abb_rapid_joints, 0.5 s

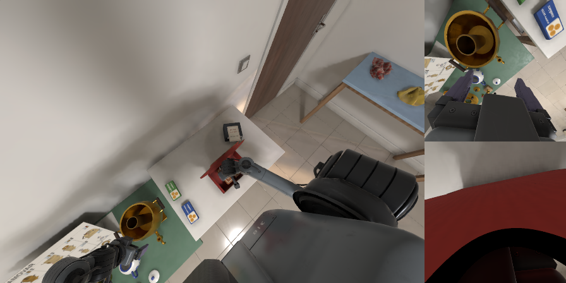R joints -25 12 -11 108 -36 -79 53, 246 -190 89, 0 0 -100, -3 -100 0, 56. L joints 41 70 -74 119 -68 -28 71, 300 340 211, 0 0 -100, -86 -50 0, 94. Torso joints 656. Base. Head -43 68. Camera 202 -39 964, 27 -26 -93, -68 -73 0
T_ROB_R: MoveAbsJ [-24.7,12.2,-10.7,108.2,-36.1,-79.5,52.5], vmax, fine, tool0;
T_ROB_R: g_MoveTo 55.6;
T_ROB_L: MoveAbsJ [40.6,70.3,-74.5,118.7,-68.4,-28.0,70.8], vmax, fine, tool0;
T_ROB_L: g_MoveTo 94.0;
Set_torso [656.2];
Set_base [0.0,0.0,0.0];
Set_head [-43.1,68.0];

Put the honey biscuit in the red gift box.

T_ROB_R: MoveAbsJ [-19.2,18.6,-20.8,96.1,-26.9,-68.9,53.4], vmax, fine, tool0;
T_ROB_R: g_MoveTo 51.7;
Set_base [0.1,0.0,0.0];
